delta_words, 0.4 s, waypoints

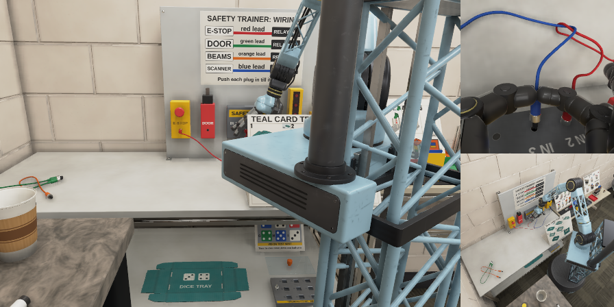R 119 347 1332, -31 95 4, -95 -30 -9, 0, tips 0 -13 158, 30 93 177, 0 9 161, -30 101 174. Camera 474, 0 30 95, 100 -1 0

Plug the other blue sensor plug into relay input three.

R away 8 tipaway 0 open 1t500507496i500500500m500488493r500506496
